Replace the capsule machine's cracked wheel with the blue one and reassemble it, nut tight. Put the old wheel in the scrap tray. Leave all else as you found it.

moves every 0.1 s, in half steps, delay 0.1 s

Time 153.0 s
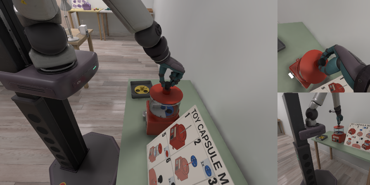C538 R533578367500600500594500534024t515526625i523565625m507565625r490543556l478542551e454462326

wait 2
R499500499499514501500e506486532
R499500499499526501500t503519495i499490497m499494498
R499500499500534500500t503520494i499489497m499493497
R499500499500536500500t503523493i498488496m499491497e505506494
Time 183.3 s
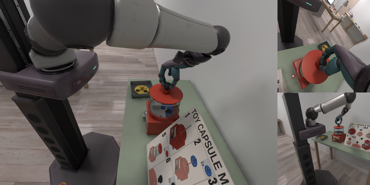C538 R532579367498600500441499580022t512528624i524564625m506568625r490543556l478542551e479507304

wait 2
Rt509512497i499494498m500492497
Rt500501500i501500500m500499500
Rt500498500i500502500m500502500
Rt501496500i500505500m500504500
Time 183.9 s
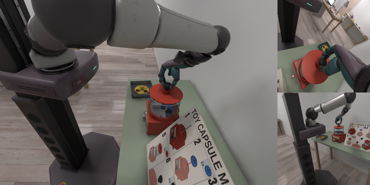C538 R532579367498600500440499580024t510527624i525564625m506568625r490543556l478542551e479506304

Rt503489500i500512500m500510500r500499502l500499501
Rt504485500i499517500m500514500r500500504l501498505
Rt503489501i499511501m500508500r500499503l500499503
Rt502495500r500498506l501498506
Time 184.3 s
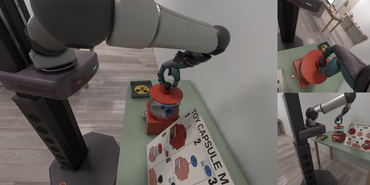C538 R532579367498600500441499581049t513515624i524578625m506580626r490542559l478540554e479506303

Rr500498505
Rr500500504
R499490501500502497500r500500502l500500502
R500474500500506497500r500500502e493494496
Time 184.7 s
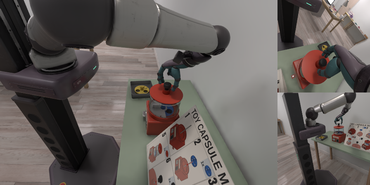C538 R532579367498600500441499581052t515513624i523580626m506580625r490541564l479539558e478506303

R501452501e493500493
R500430503e491494495
R499420513e496482504
R498424530e504476514
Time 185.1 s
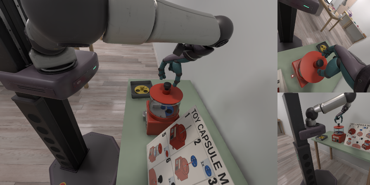C538 R533570367500600500444500583052t515513624i523580626m506580625r490541566l478539559e476504303

R498440554e519498517
R499458577e533506526
R500474591e539504534
R499484592e539496540
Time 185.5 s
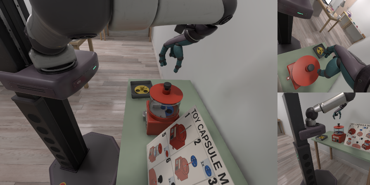C538 R533560377499600499443500582052t515513624i523580626m506580625r490541566l478539559e481503307

R498490578e535496536
R498494560
R498496536
hold
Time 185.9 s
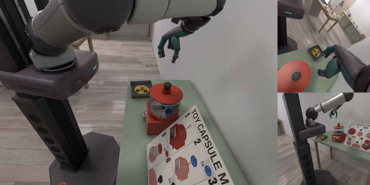C538 R533558391499600499443500582052t515513624i523580626m506580625r490541566l478539559e486502313

hold
hold
hold
hold
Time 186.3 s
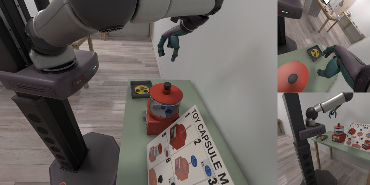C538 R533558392499600499444500583052t515513624i523580626m506580625r490541566l478539559e486502313

hold
hold
hold
hold
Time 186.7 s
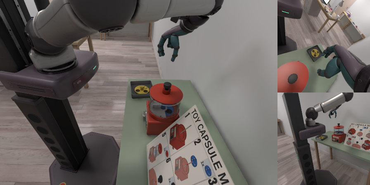C538 R533558392499600499444500583052t515513624i523580626m506580625r490541566l478539559e486502313

hold
hold
hold
hold
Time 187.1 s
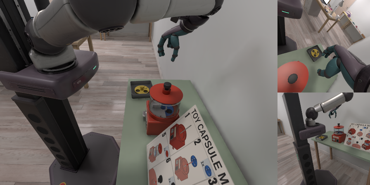C538 R533558392499600499443500583052t515513624i523580626m506580625r490541566l478539559e486502313

done
